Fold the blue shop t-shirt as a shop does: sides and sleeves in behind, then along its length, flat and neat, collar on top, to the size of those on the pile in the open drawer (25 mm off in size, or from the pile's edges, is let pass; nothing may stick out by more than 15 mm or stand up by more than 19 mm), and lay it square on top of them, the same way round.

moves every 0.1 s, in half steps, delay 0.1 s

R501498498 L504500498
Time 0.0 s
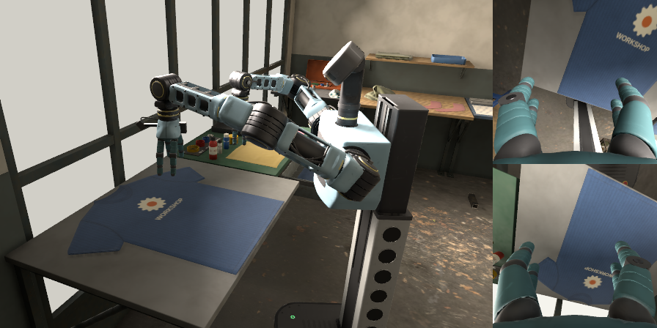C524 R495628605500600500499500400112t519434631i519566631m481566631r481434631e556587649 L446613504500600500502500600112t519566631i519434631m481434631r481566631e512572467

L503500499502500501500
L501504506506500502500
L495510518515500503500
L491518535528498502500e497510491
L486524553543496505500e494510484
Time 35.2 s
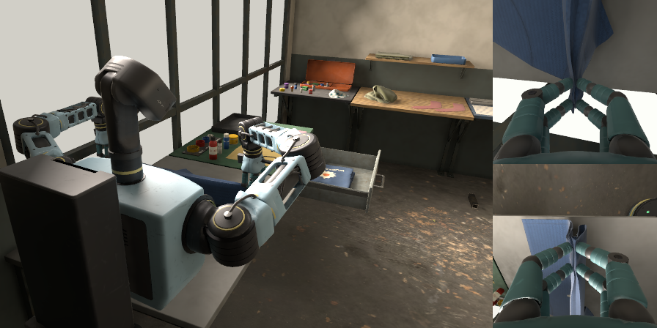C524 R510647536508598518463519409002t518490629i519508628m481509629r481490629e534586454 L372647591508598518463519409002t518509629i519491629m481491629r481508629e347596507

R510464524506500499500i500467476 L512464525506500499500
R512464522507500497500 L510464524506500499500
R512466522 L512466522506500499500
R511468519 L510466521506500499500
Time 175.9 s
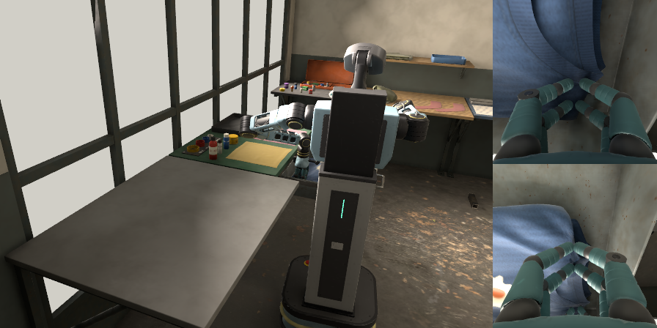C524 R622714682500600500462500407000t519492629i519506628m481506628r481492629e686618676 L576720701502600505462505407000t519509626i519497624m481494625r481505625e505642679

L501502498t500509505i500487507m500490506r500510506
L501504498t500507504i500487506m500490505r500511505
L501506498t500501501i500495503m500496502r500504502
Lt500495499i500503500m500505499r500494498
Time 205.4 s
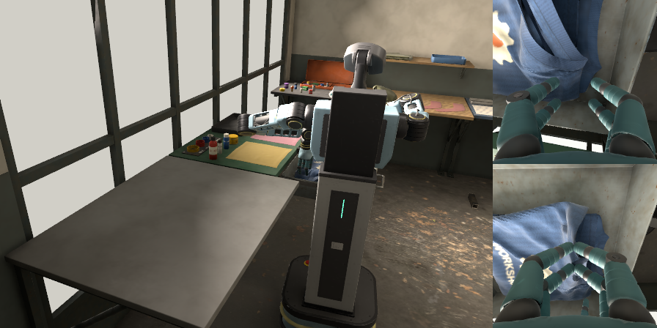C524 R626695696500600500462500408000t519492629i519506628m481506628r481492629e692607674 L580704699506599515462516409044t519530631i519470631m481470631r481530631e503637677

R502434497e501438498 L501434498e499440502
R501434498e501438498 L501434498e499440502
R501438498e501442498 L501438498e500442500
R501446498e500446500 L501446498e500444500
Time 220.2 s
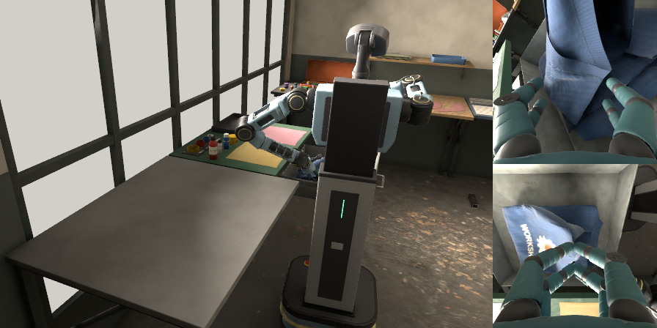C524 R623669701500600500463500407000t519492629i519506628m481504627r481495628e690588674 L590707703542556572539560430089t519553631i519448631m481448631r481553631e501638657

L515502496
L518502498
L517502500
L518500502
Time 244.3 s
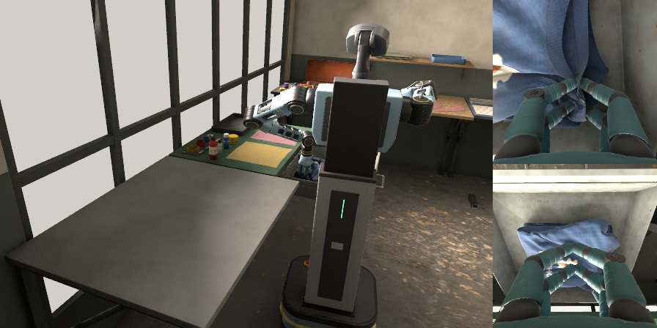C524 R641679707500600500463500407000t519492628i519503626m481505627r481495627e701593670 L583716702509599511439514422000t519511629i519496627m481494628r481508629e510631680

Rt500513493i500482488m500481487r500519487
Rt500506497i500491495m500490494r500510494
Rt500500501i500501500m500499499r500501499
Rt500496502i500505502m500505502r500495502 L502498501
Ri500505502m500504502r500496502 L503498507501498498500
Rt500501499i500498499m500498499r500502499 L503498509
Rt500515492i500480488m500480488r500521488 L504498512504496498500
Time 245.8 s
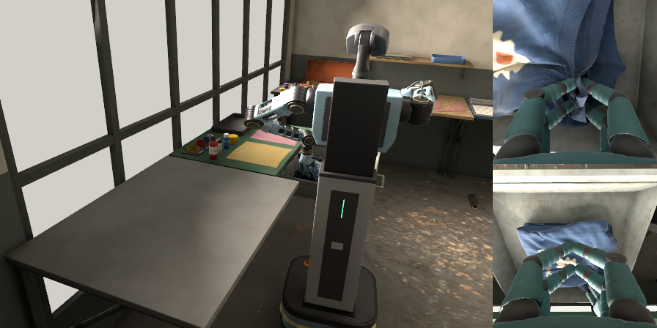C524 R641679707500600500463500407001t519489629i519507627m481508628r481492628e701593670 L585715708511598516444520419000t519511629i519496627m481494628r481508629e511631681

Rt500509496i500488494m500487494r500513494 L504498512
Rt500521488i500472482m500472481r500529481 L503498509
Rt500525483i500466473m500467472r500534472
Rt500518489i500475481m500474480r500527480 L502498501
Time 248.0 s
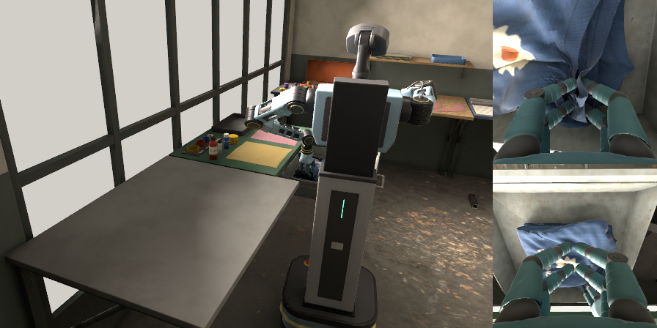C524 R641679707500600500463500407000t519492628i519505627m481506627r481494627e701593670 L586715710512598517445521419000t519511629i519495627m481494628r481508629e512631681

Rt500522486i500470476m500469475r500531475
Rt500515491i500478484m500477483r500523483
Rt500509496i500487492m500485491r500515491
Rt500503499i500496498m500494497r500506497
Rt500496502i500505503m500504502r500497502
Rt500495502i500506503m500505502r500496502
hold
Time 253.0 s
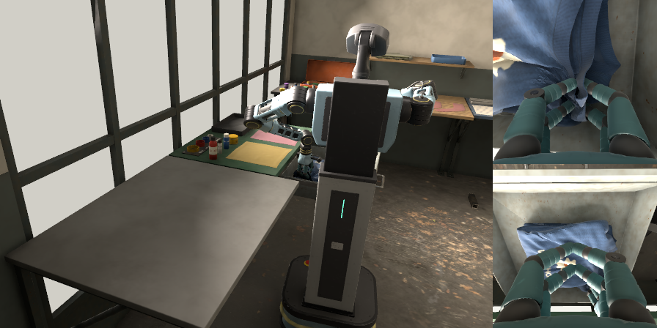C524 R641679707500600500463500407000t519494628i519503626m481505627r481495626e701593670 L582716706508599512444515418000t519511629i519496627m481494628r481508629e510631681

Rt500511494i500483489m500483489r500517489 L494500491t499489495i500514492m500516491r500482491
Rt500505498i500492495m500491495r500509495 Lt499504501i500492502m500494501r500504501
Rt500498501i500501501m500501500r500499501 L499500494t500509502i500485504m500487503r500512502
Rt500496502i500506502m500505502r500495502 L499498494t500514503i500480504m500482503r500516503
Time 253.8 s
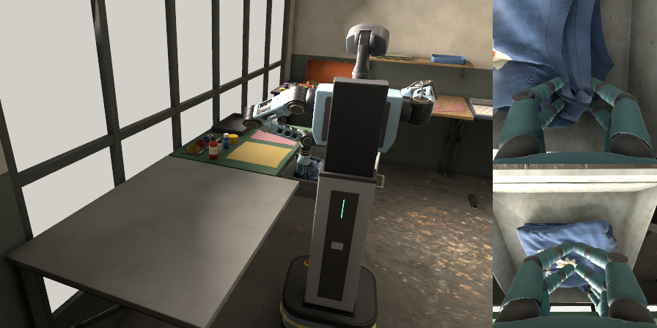C524 R641679707500600500463500407000t519492628i519504626m481506627r481494627e701593670 L581716704508599511444514418034t519525632i519475632m481476631r481525631e510630680

Rt500521487i500472479m500471478r500529478
Rt500514492i500481487m500478485r500521485 L499500494t500505500i500495500m500494500r500505500
Rt500508496i500489493m500487492r500513492 L499498494
Rt500502500i500498499m500496498r500504498 Lt500505500i500494500m500494500r500506500
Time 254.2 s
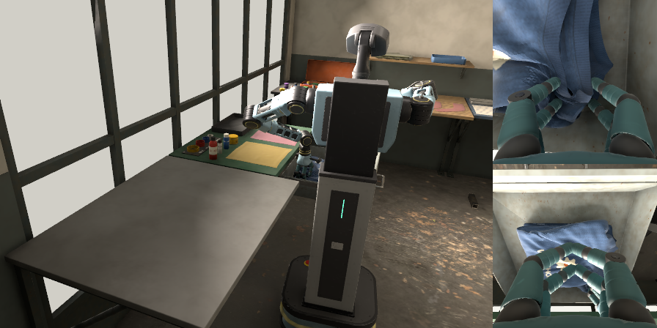C524 R641679707500600500463500407000t519492628i519502625m481505627r481495627e701593670 L581716704508599511444514418043t519530632i519471631m481471631r481530631e509630680

Rt500496502i500507503m500505502r500495502 L499498494r500504500
Rt500496502m500504502
Rm500503502r500497502
Rt500510495i500487493m500486493r500514493
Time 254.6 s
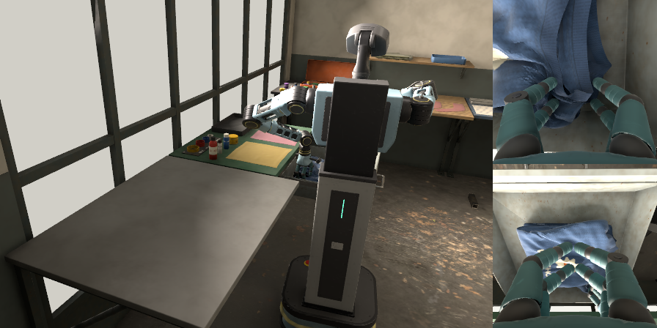C524 R641679707500600500463500407004t519489630i519508628m481509628r481491628e701593670 L581716704508599511444514418050t519533632i519467631m481467631r481533631e509630680

Rt500522487i500471480m500470480r500530480
Rt500524484i500467474m500467473r500533473
Rt500517490i500476483m500474481r500526481
Rt500510494i500484490m500482488r500518488
Rt500507496i500489493m500487492r500513492 L501498498t500501500r500501500
R504498498503500499500t500502499i500496497m500494496r500506496 L501492498500498500500
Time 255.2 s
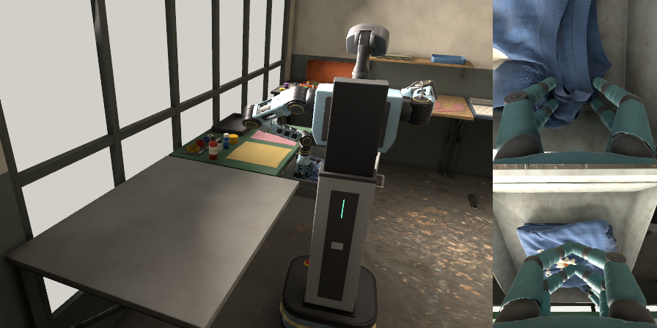C524 R641679707500600500463500407000t519492628i519503625m481505627r481495627e701593670 L581716703508599511444514418051t519533632i519467631m481467631r481533631e509630680

R505496496504500501500t500493502i500509502m500506501r500494501 L502482497500496500500
R507492497506502502500t500487504i500517505m500515504r500485504 L499472497501494498500
R508490498508502503500i500517505m500515504r500485504 L499466497499492497500i500499500m500499500r500501500
R511490498509502504500t500494502i500510504m500509503r500491503 L498460496501490496500
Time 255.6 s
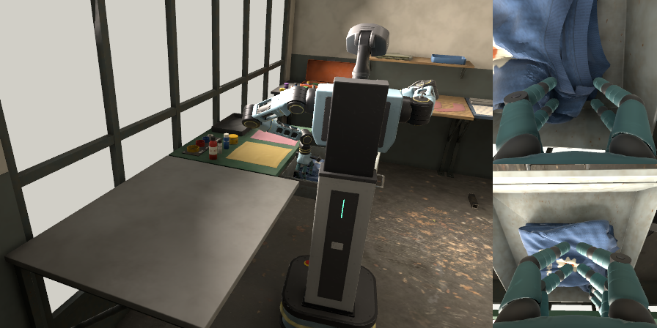C524 R642678707499600503462502407018t519481631i519516629m481516630r481484630e703593669 L581713703508599512447514417052t519534632i519466631m481466631r481534631e508629679

R513488499511500505500t500500501i500503501m500502501r500498501 L498458496501490496500t500501500m500499500
R513488499511500505500t500503500i500499501m500499501r500501501 L499452494501490496500
R513486499511500505500i500497500m500497500r500502500 L496450495501490496500
R513486499511502505500t500503499r500503500 L494446494499488494500
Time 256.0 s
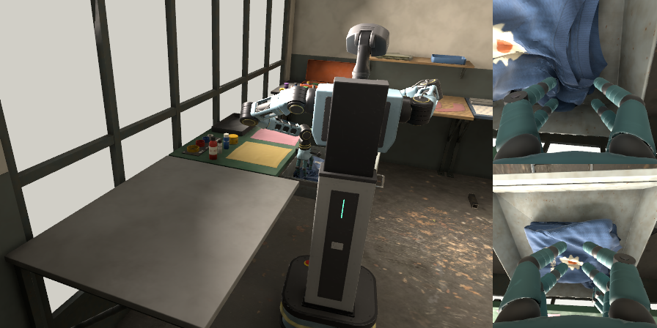C524 R644676707497600509462507408020t519482632i519518631m481518631r481482631e706591667 L580706703510599512452516414053t519535632i519466631m481466631r481534631e505625678

R516486498513502506500i500497500m500497500 L494446494499488494500i500499500m500499500r500501500
R514486497513502506500t500502500r500502500 L493444493499488494500
R514486497513500506500r500502500 L494446491499488497500
R513486499512500503500t500501500i500499500m500499500 L493446493499488497500
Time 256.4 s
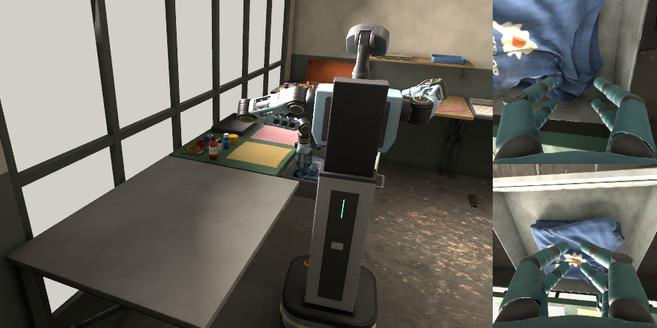C524 R646674707494599515461512409015t519485631i519516631m481516631r481484631e711590663 L579697702513598513458517411053t519535632i519465631m481465631r481535631e502621676

R513488499512500503500t500501500i500499500m500499500 L491448492499490497500
R511490498509502504500r500501500 L493452493501490496500
R510490500509500504500t500501500m500499500 L490456493
R508490498t500501500i500499500m500499500r500501500 L493462493499494497500
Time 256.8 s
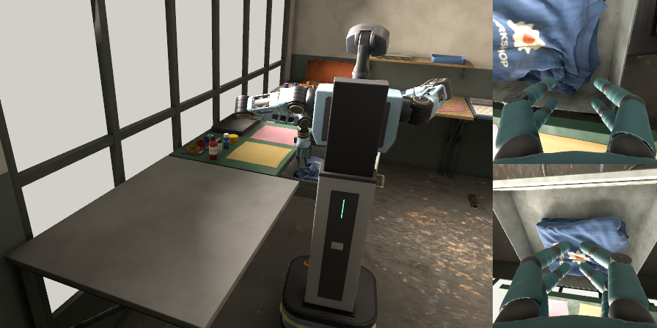C524 R648673707492597521460516410013t519486631i519515631m481515631r481485631e714589661 L578689701514598513463518409053t519535632i519465631m481465631r481535631e499616675

R509492501 L493468493
R506494499 L496478495
hold
hold
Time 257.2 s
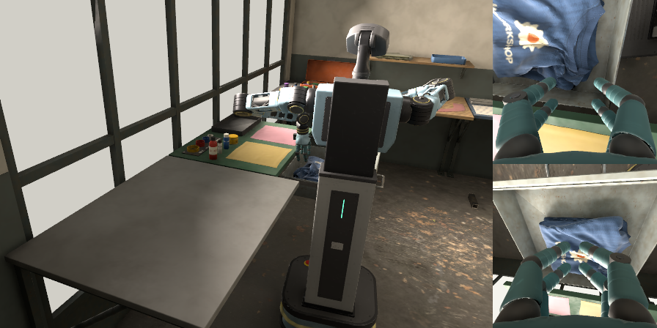C524 R648672708491597523460517410012t519486631i519514631m481514631r481486631e715589660 L577685700514598513465517408053t519535632i519465631m481465631r481535631e498614673

hold
hold
hold
B499497505
B499491515
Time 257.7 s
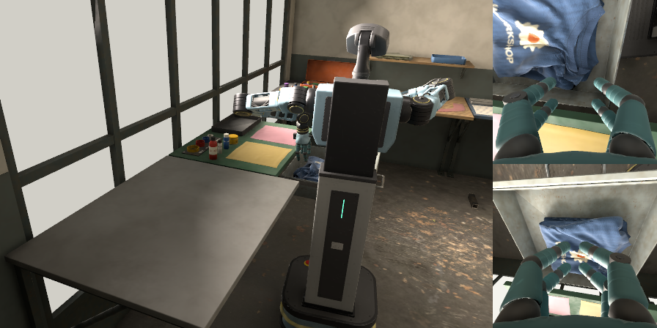C524 R648671708491597522461517410012t519486631i519514631m481514631r481486631e715589660 L577685700514598513465517408053t519535632i519465631m481465631r481535631e498614673

B498484527
B497477537
B496471547
B496466555
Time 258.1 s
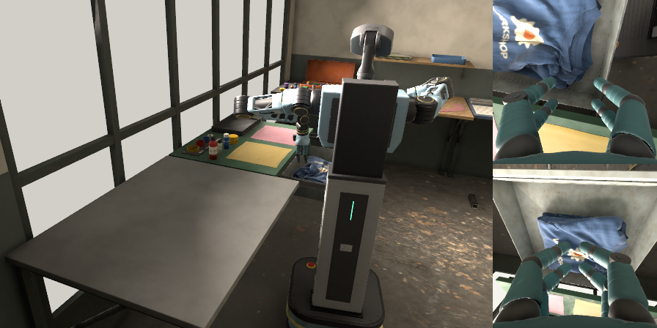C524 R646671708489597521470517406012t519486631i519514631m481514631r481486631e717589667 L576685693513598515475517405053t519535632i519465631m481465631r481535631e500614658

B496462563
B496458569
B496455574
B495452578
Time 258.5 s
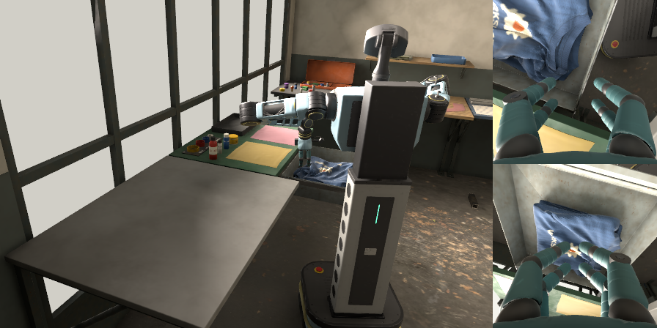C524 R642671708485597519490517402012t519486631i519514631m481514631r481486631e720589683 L576685679510598517495517402053t519535632i519465631m481465631r481535631e509614629

B495451580
B495451580
B496452579
B496453577
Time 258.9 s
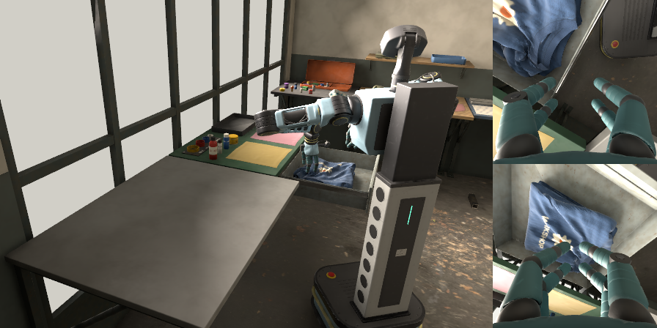C524 R637671706481597514513517402012t519486631i519514631m481514631r481486631e719589701 L580685663505598519518517403053t519535632i519465631m481465631r481535631e527614598

B496456572
B496460566
B496464560
L499500497 B496469552
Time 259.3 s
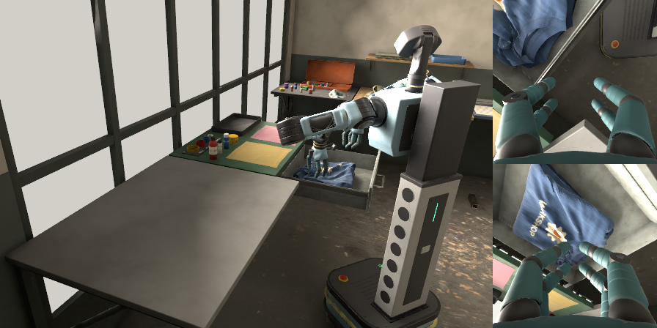C524 R634671705478597510533517407012t519486631i519514631m481514631r481486631e714589715 L587685651501598519537517409053t519535632i519465631m481465631r481535631e547614576

B497475542
B498481532
B498487521
B499493510
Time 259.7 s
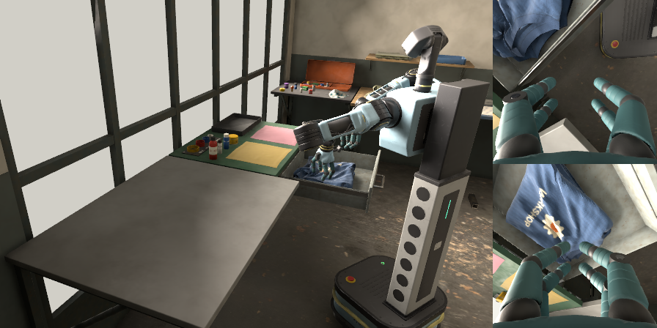C524 R632672704477597508542517411012t519486631i519514631m481514631r481486631e711589722 L591685645499598519546517413053t519535632i519465631m481465631r481535631e559614567

B501495506
B503489512
B507479524
B511468536
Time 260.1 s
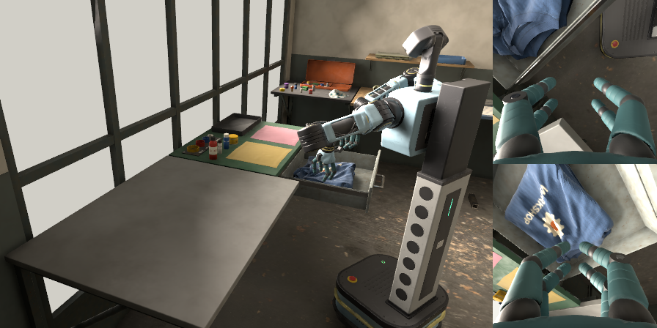C524 R631671705477597507546517413012t519486631i519514631m481514631r481486631e710589727 L592685644499598520550517415053t519535632i519465631m481465631r481535631e564614566

B515458546
B517451554
B520445561
B522441566
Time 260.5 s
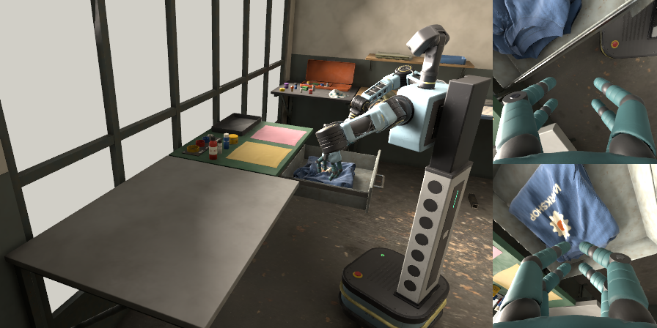C524 R629671714476597503559517421012t519486631i519514631m481514631r481486631e703589748 L600685648496598519563517424053t519535632i519465631m481465631r481535631e584614566

B523438569
B524437571
B524438570
B523440568
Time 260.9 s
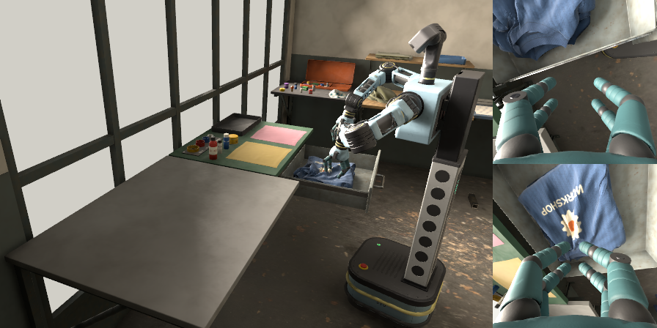C524 R623671725476597498574517435012t519486631i519514631m481514631r481486631e689589774 L609685655492598517577517439053t519535632i519465631m481465631r481535631e610614571

B521444563
B518450557
B515457548
B512465539
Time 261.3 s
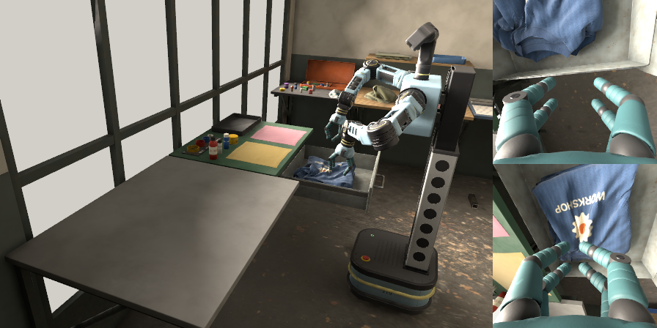C524 R617672733477597494584517449012t519486631i519514631m481514631r481486631e673589792 L615685661489598516586517453053t519535632i519465631m481465631r481535631e631614578

B509474528
B505485517
hold
hold
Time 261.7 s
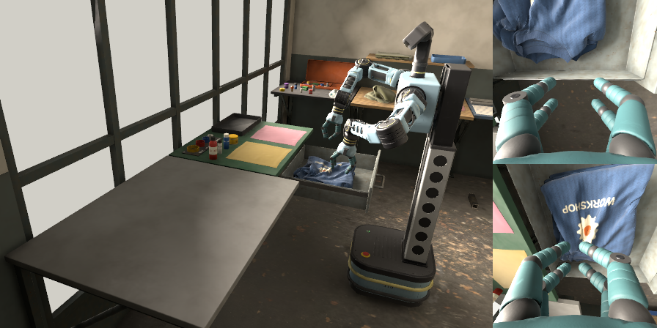C524 R615672736477597492587517454012t519486631i519514631m481514631r481486631e667589797 L617685664488598515589517458053t519535632i519465631m481465631r481535631e638614582

hold
hold
hold
hold
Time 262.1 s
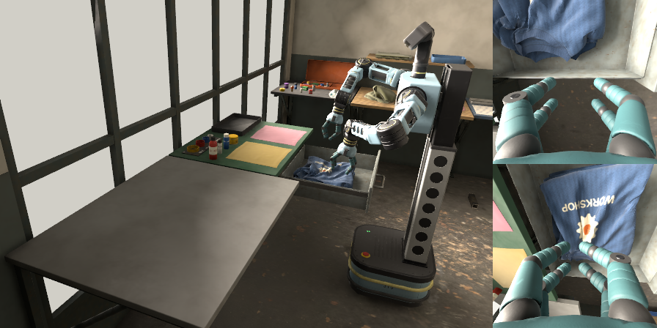C524 R615671735477597493587517453012t519486631i519514631m481514631r481486631e668589797 L617685663488598515589517458053t519535632i519465631m481465631r481535631e637614582

hold
hold
R497498505500506500500t500499500i500501500m500501500r500499500 L505498511500508500500t500499500i500501500m500501500r500499500
R492500512499514497500 L512496522497514501500i500502500m500502500r500498500
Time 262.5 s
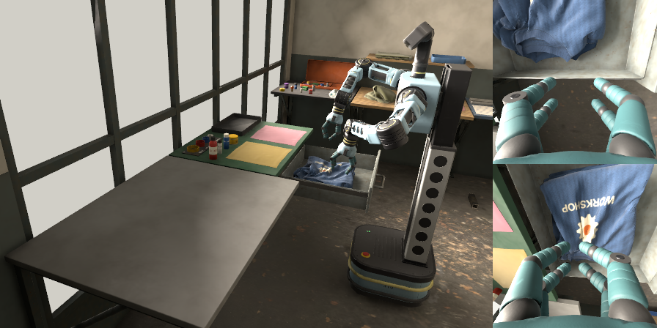C524 R615671735477597493587517453012t519486631i519514631m481514631r481486631e668589797 L617685663488598515589517457053t519535632i519465631m481465631r481535631e637614582

R489500517498522496500t500499500 L515496534497522501500t500495499i500507499m500507499r500493499
R485500519498526496500t500498500i500502500m500502500r500498500 L518496541496526499500t500499500i500501500m500501500r500499500
R484500520498530496500 L519494547496530499500
R483500522498532496500t500498500m500502500r500498500 L523494552494534501500t500501500i500499500m500499500r500501500
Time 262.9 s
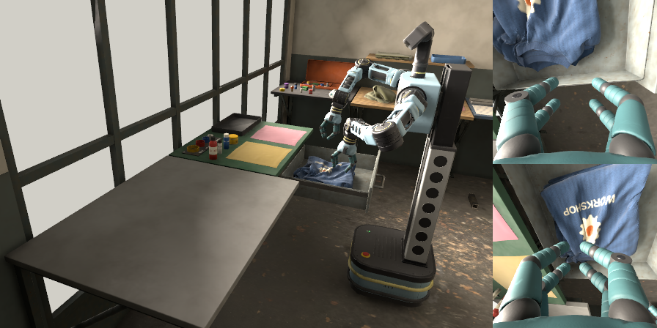C524 R612672738478597495580515442016t519484631i519516631m481516631r481484631e667589797 L619685669490598515582516446048t519533631i519468631m481468631r481532631e633618586

R482502524497536493500 L525494556494536501500t500499500
R482504524497538493500t500498500i500502500m500502500r500498500 L526496561494540501500i500502500m500501500r500498500
R480506525497542493500t500499500 L527496564494542501500t500495499i500507499m500507499r500493499
R480506525497544493500t500498500i500502500m500502500r500498500 L527496567494544501500t500499500i500501500m500500501r500499500
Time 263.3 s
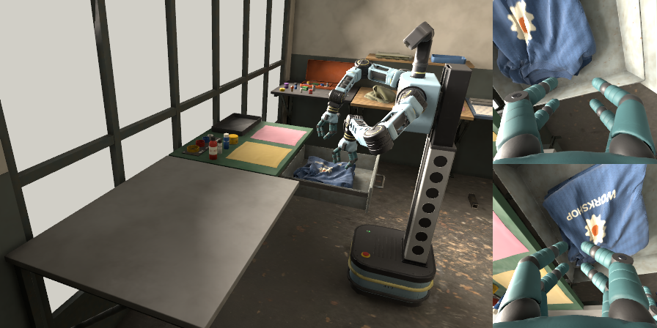C524 R609672741481598497567511427019t519482631i519517631m481518631r481482631e667590797 L623684678493599513569515429045t519531631i519470631m481469631r481530631e628625595

R480506525497544493500 L530496571494546501500t500499500m500500501
R482508527497546493500t500498500i500502500m500502500r500498500 L530496573494548501500i500499500m500500501r500501500
R483510525497548493500 L531498576494548501500t500499500m500501500
R485512526497550493500t500498500i500503500m500502500r500498500e491506492 L531498579494550501500i500501500m500502499r500499500
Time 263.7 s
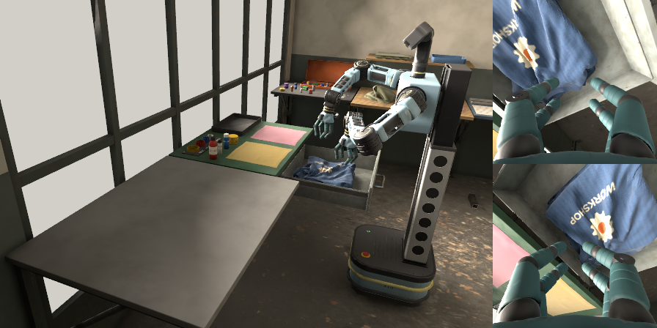C524 R606674746485599500547507412023t519480631i519519631m481520631r481480631e666592796 L627684689495599511549512414043t519530631i519470631m481470631r481530631e622631607

R484514523496550492500i500502500e491508492 L532500582493550500500t500496499i500506499m500507498r500494499
R487514523496550492500t500498500i500502500m500502500r500498500e491510492 L532500582493552500500t500498500i500502500m500502500r500498500
R488516521496550492500r500498500e491512492 L532502582494552501500t500496499i500506499m500506499r500494499
R491518520497550493500t500498500i500502500m500502500r500497500e493512493 L532502582494552501500t500501501i500500501m500499501r500501501
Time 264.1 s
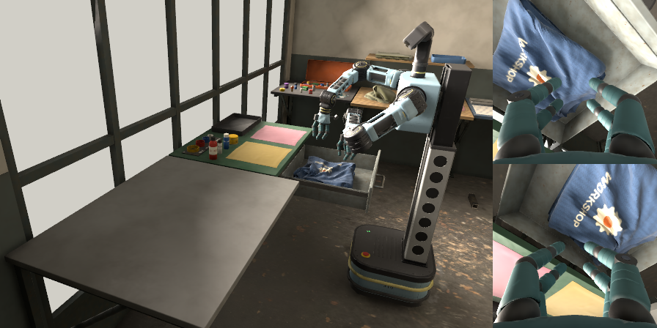C524 R604676749490599501522504402027t519478631i519522631m481521631r481478631e664593794 L632684702498600508523508403037t519527631i519474631m481474631r481526630e618634623

R492518519497548493500m500502500r500498500e491514492 L532502582494550501500t500497500i500505500m500504500r500495500
R493520517497548493500t500498500i500502500m500502500r500498500e491516492 L531502579494548501500t500500501i500500501m500500501r500500501
R494520515496546492500i500502500m500502500e491518492 L529504578494548501500t500499500i500499500m500499500
R495522514497546493500t500498500i500502500m500502500r500498500e493518493 L528504577494546501500i500499500m500499500
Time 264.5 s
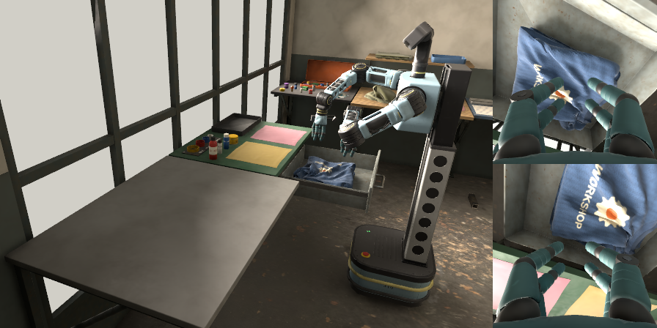C524 R602679752494600502496501400031t519476631i519524631m481524631r481476631e663595793 L636685715500600505496505400034t519526631i519476631m481476631r481525631e616634639

R499522512497544493500r500499500e493518493 L527506574494544501500t500499500i500499500
R500522510497542493500e494516494 L525506570494542501500
R502520508497538493500e494514494 L524506564497540501500
R502520508496534495500e494512494 L522506561497536501500
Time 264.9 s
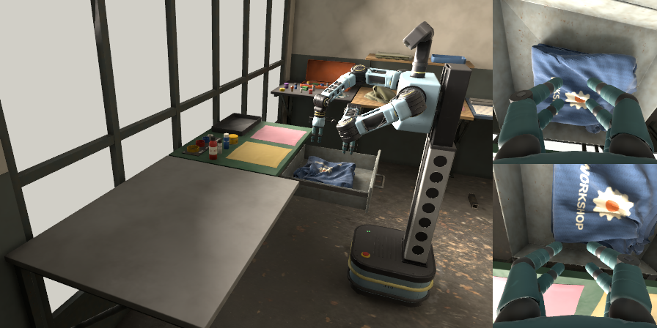C524 R602683754498600501473500404034t519475631i519525631m481525631r481475631e662598792 L640686726500600501473501404034t519525631i519475631m481475631r481525631e618633653

R503520507498524496500e495510497 L521506555497526501500
R503518507e498512496 L520506552e514498541
R505516503500506500500 L518504548e518492548
R503514502 L515504542
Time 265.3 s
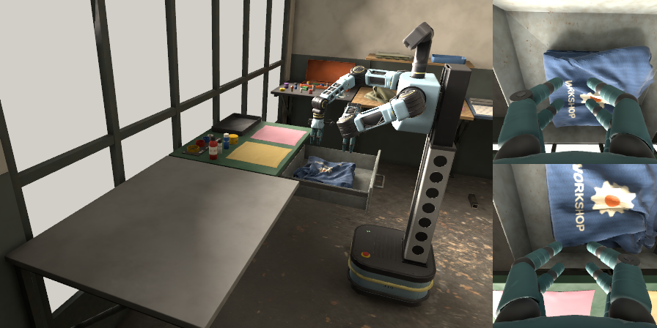C524 R602686756500600500463500407034t519475631i519525631m481525631r481475631e662599792 L643687735500600499462499407034t519525631i519475631m481475631r481525631e621632662

R504510501 L510502528502500501500
R503506499
hold
hold
